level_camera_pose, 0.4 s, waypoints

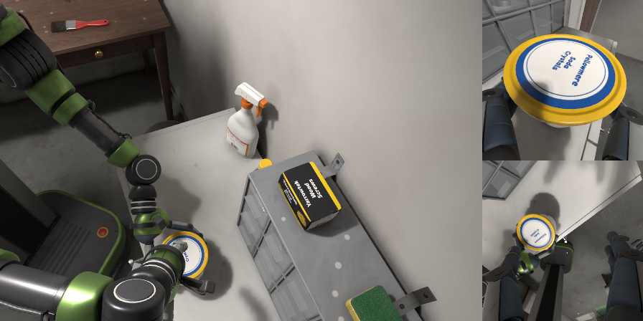R -66 695 130, 6 100 4, -16 5 -99, 126, tips 0 -75 146, 12 74 147, -12 74 147. L -66 866 223, 67 47 -57, -65 0 -76, 102, tips 0 60 146, 12 -59 147, -12 -59 147. Camera 1778, 8 86 50, 100 -9 0
R483674282506600504484505401126t500500500i500500500m500500500 L484717306567547443435500424102t500500500i500500500m500500500

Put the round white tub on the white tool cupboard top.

L484717306567547443435500424082t500475500i500519501m500520501
